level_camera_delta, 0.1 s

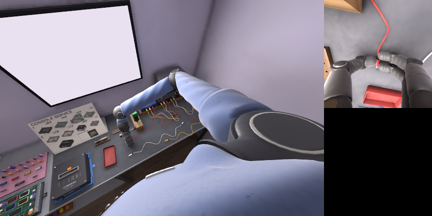R -291 920 357, -9 99 -5, 56 0 -83, 3, tips 0 -15 159, 15 9 160, -15 12 160. Base. Head -29 52. Camera 927, 0 79 62, 100 0 0

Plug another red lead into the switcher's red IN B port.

R500500500500500500497t500515490i500490493m500487493 E499500
